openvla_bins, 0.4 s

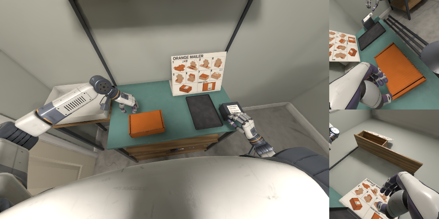R 385 55 643, -52 -47 72, -24 -73 -64, 22, tips 15 28 124, 21 65 125, 4 66 125, -12 66 121, -28 68 109. L -211 10 650, -20 56 80, -96 4 -27, 26, tips 15 -26 125, 21 -67 126, 4 -67 126, -12 -67 121, -27 -69 109. Base. Head -9 57. Camera 1568, 0 -54 -84

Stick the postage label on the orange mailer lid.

176 138 144 156 141 178 58 128 128 128 128 128 128 128 128 128 128 128 128 128 128 128 128 128 128 128 128 128 69 128 128 128 128 128 128 128 128 128 128 128 128 128 128 128 128 128 128 128 128
